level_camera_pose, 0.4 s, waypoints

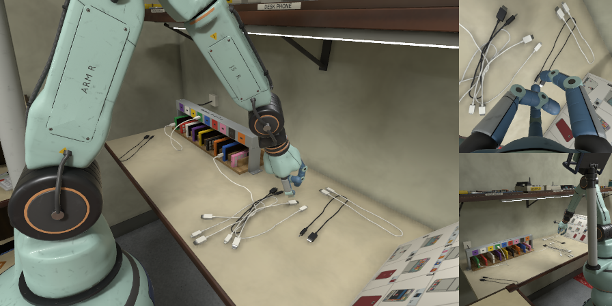R 170 403 582, 37 89 25, 75 -13 -65, 27, tips 0 29 102, 15 9 147, -15 9 147. Base. Camera 536, 0 46 89, 100 -1 0
R543601396537589525575487435027t500500500i500500500m500500500 B500500500

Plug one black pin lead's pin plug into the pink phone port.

R548603397508597522597497476026
